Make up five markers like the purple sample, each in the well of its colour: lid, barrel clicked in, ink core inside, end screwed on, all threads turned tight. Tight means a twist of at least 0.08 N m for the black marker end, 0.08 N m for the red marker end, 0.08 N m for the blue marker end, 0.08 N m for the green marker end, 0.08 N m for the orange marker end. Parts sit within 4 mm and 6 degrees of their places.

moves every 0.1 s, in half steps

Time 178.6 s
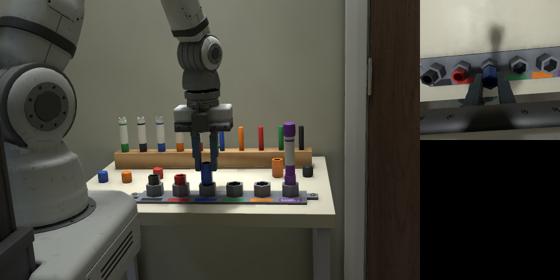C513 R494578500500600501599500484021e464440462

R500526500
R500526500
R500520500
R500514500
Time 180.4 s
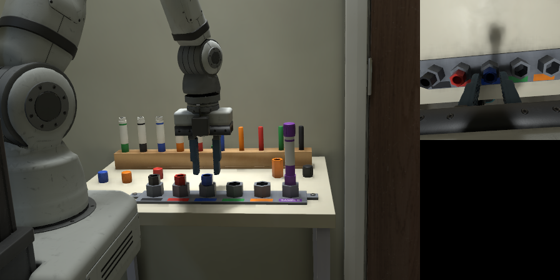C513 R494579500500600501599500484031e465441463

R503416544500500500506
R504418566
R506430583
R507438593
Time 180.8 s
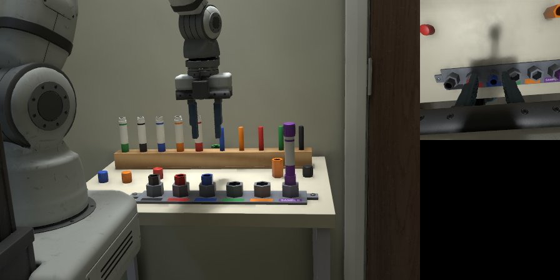C513 R495562514500600501599500484037e458438459

R507448600
R506456605
R507466607
R509474608
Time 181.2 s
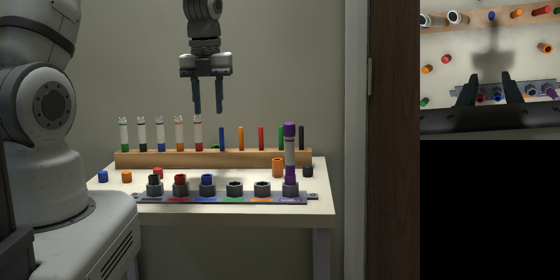C513 R496553535500600500599500484037e459441467

R508486610500500500500
R508498610
R507516607
R506536602
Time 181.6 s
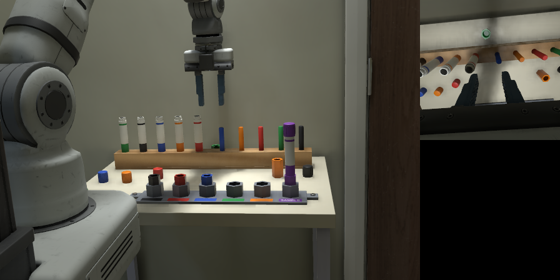C513 R498553557500600500599500484037e462450481

R505558588
R505576569
R503582544
R503574523
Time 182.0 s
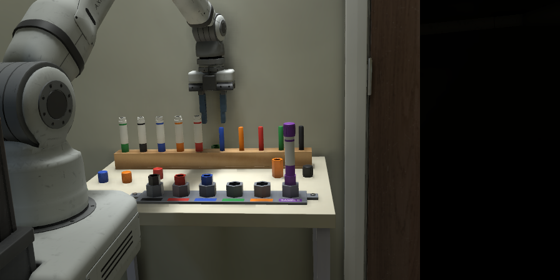C513 R499568570500600500599500484037e466464495

R501556510
R502538504
R501524503
hold
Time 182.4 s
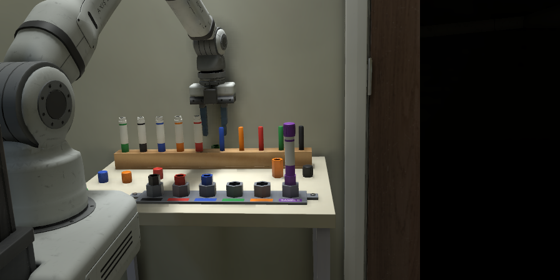C513 R499575570500600502599500484037e467468498

hold
hold
R502520497496524500500
R503536495496546500500
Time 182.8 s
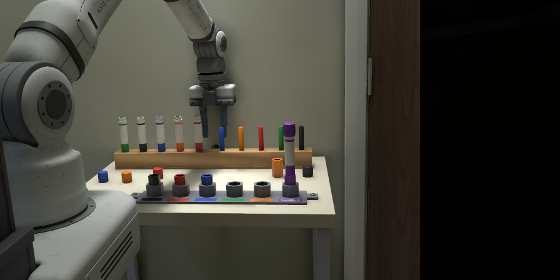C513 R499577570501600501597500475037e467468498

R503546495497542501500
R502540497497522501500
R501530498
R500518500497502501480
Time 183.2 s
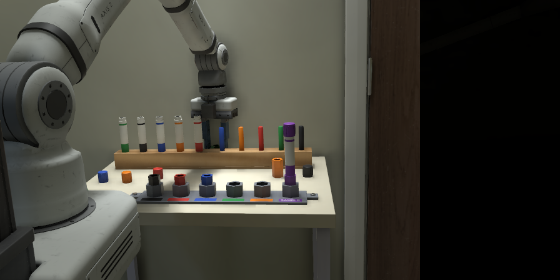C513 R499584569501600500592500461037e468472500

hold
hold
R500500500
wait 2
R500498500500498500495
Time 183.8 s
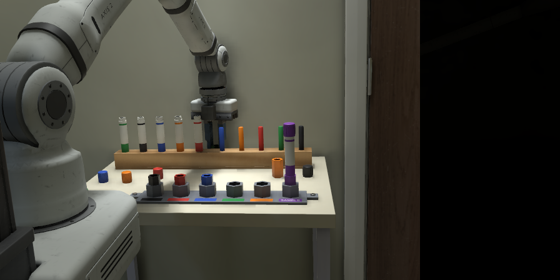C513 R499584569500600500592500461021e468472501

R500484500
R500462500
R500430500
R501408498500496500500
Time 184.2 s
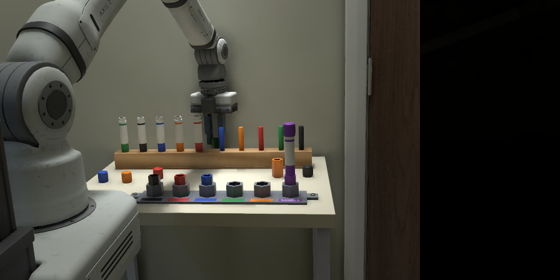C513 R499580569500600501592500462021e467469498

R502396489499494502500
R503398472497492501500
R507418443498492499500
R510442415500492500500
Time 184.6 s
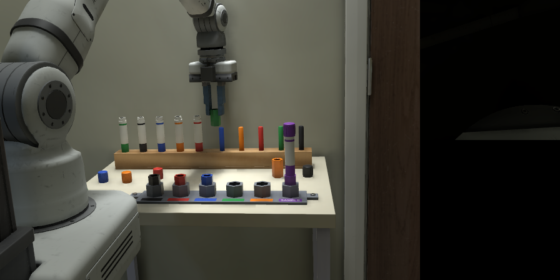C513 R500559564501600500594500466021e465458489

R511468397500492500500
R514488389499492502500
R514506389497492501500
R514514389498492499500
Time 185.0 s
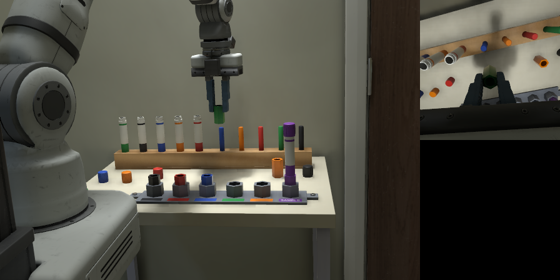C513 R502555543500600500596500471021e464447475

R513522391500492500500
R512526392500492500500
R513532393500492500500
R512538395498492499500
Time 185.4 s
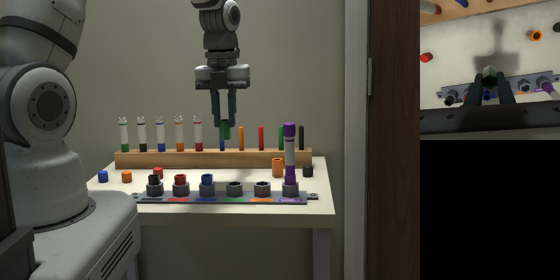C513 R505561521500600501597500477021e464441465

R512542400498492499500
R511542408498494499500
R509540424500494500500
R506536440499494502500
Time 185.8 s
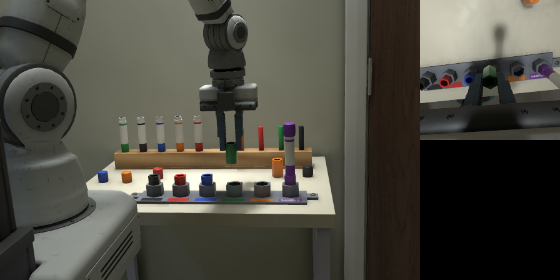C513 R507569502500600500598500482021e467440459

R503530464499494502500
R502522482
R501512494
hold
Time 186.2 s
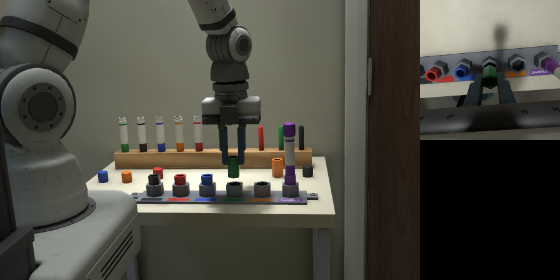C513 R508574497500600500599500484021e469441459

hold
hold
R500508500
R500516500
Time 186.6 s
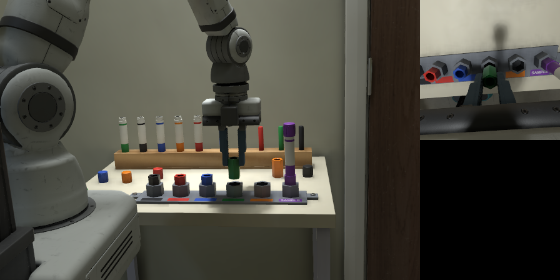C513 R508575497500600500599500484021e470441459

R498520499500498500500
R500520500
R500522500
R500526500
